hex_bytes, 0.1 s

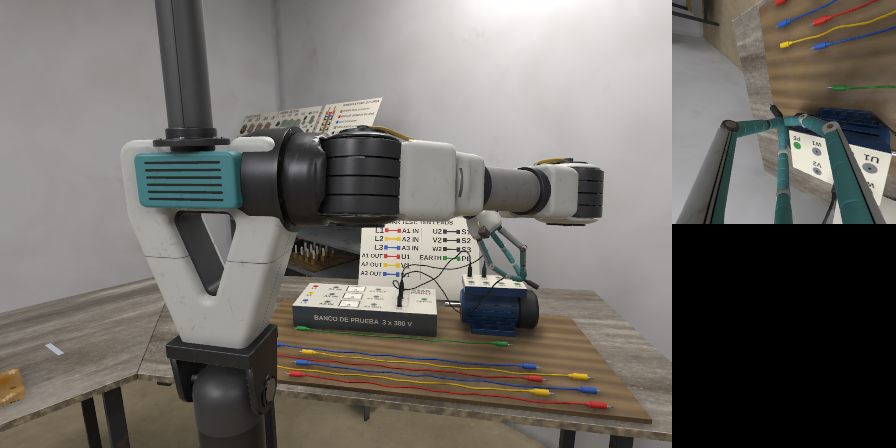R 467 361 978, 57 81 -12, -51 46 72, 0, tips 0 -5 198, 5 1 200, -5 2 200. Base. Camera 1461, -1 21 98, 100 3 0

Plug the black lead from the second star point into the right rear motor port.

7B381379A7AD8168D1D7B80081B7F37F37F37F380D7F37F3800800800
